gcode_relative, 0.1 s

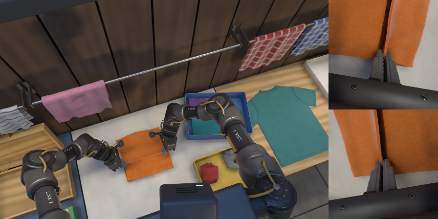R 421 -83 28, -34 26 -90, 94 4 -34, 3. L 418 130 28, -29 -42 -86, -94 -4 34, 3. Camera 109 27 1284, 39 -13 -91, -31 -95 0

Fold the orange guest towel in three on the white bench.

T1 G91 G1 X0.8 Y0.2 Z0.5 A0.1 B-0.4 C0.0 S16.9
T2 G91 G1 X0.9 Y0.1 Z0.4 A0.1 B-0.4 C0.0 S16.2
